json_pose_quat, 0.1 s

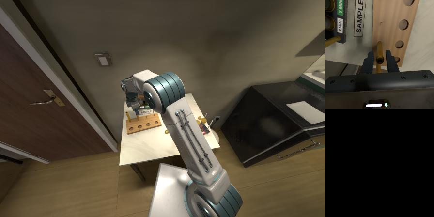R 443 456 113, 0 0 -100, -78 -63 0, 27. Base. Head 13 48. Camera 1 167 693, 65 15 -74, 22 -98 0
{"arm": {"position": [0.443, 0.456, 0.113], "rotation": [0.002, 0.903, -0.429, 0.000], "gripper": 0.027}, "base": [0.000, 0.000, 0.000], "head": [0.219, 0.836]}

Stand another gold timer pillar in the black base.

{"arm": {"position": [0.443, 0.456, 0.112], "gripper": 0.013}, "base": [0.000, 0.000, 0.001]}
